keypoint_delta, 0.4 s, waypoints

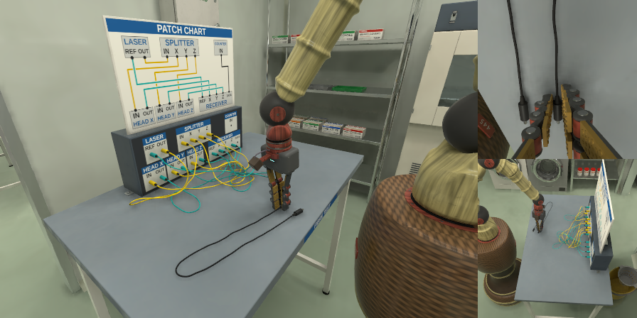R 116 396 584, 11 99 8, -62 0 78, 12. Base. Camera 418, -1 40 92, 100 2 0

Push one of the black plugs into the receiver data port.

R510427571490501523494501493 B500500500
